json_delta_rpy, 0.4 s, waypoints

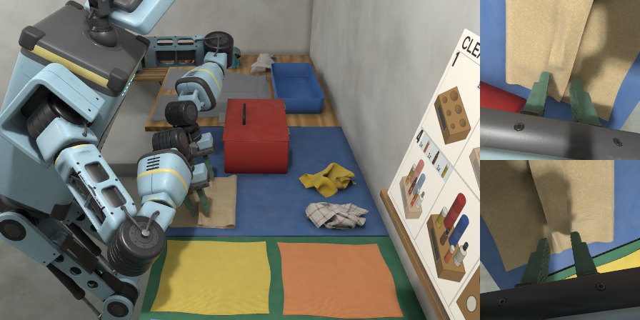R 361 -159 37, 30 1 -95, 95 1 30, 28. L 362 21 38, 28 -1 -96, -96 1 -28, 28. Base. Camera 473 -1208 769, 0 87 -48, 100 0 0

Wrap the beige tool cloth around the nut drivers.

{"right": {"position": {"x": 7.8, "y": -3.0, "z": 21.1}, "rotation": {"roll": 0.0, "pitch": 4.0, "yaw": -0.5}}, "left": {"position": {"x": 2.7, "y": -1.0, "z": 21.1}, "rotation": {"roll": 0.0, "pitch": 3.0, "yaw": 0.0}, "grip": 0.43}, "base": {"forward": 0.1, "left": 0.1, "turn_left": 0.0}}
